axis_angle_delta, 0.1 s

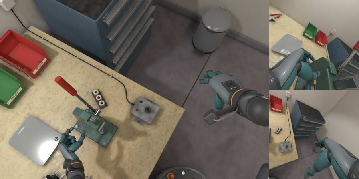R 382 9 484, 0 0 -100, 100 0 0, 96, tips 15 -12 123, 21 106 124, 4 106 125, -13 107 122, -28 104 102. L 447 474 203, 78 -52 -35, -47 -85 22, 25, tips 15 -19 124, 15 -75 125, 6 -44 74, -10 -40 66, -21 -39 60. Camera 219 282 1128, 35 -8 -93, -24 -97 0

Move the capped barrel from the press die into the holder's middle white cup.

right position: 0.0 0.0 0.0; rotation: 0.59 -0.79 -0.19 0.1
left position: -1.7 -1.9 -4.2; rotation: 0.87 0.38 0.32 7.9; gripper: 1.9; thumb: 0.0 -0.1 0.0; index: 0.0 0.3 0.0; middle: -0.1 0.0 0.0; ring: 0.0 0.0 -0.1; little: 0.0 0.1 0.0
